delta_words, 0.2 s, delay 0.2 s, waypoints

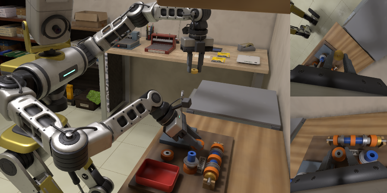R 182 487 726, 76 64 -8, -10 0 -100, 40. L 196 319 971, 0 100 0, 99 0 14, 29. Base. Camera 554, 1 41 91, 100 -2 0

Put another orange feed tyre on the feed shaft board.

R right 1 down 33 near 2 cw 1 close 40 L right 1 down 1 tipaway 0 close 29 B499500500
